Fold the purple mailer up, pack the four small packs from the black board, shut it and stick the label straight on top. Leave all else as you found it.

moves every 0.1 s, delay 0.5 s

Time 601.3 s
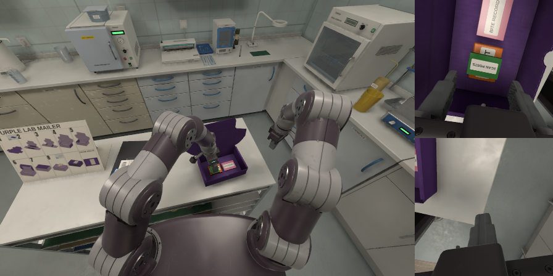C551 R580664365500600500578500562000e561561316 L502682352513599506535501406076e475570310

L447498491500487501500
L446500494500488501500
L446501495499489501500
L446501495499489501500
L446501496500489501500
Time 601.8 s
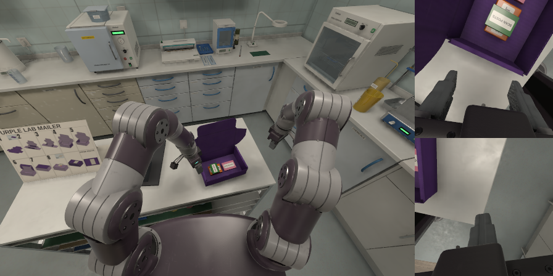C551 R580664366500600500578500562000e562561316 L481675344512599509557500418076e464559304

L446501496500489501500
L446501495500489501500
L446501495500489501500
L446501495500489501500
L447502495499489501500
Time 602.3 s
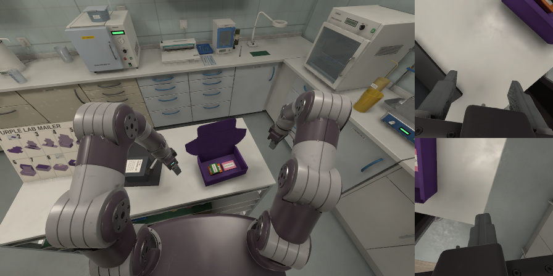C551 R580664366500600500578500562000e562561316 L450675342510599511574500433076e446557301

L447503496499489502500
L446503496500488502500
L447503495500488501500
L447503495500489501500
L447503496500489501500
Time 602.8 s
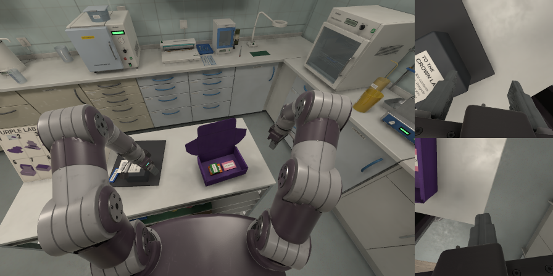C551 R580664366500600500578500562000e562561316 L425675341509599512585499447076e433558300

L447504496500489501500
L446503495500489501500
L447503495500489501500
L451503496500490501500
L469501497500493501500
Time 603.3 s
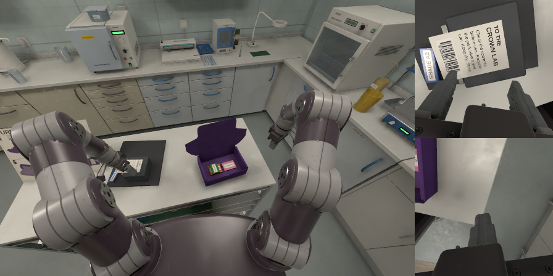C551 R580664366500600500578500562000e562561316 L394677340506599514595499468076e415564299

L488500498
hold
hold
hold
hold
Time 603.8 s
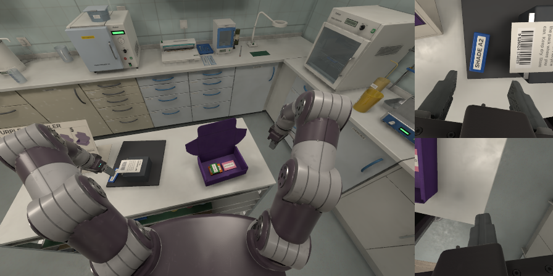C551 R580664366500600500578500562000e562561316 L371679338503599514599499484076e404570297

L501499499
hold
hold
hold
L500515510500500501478
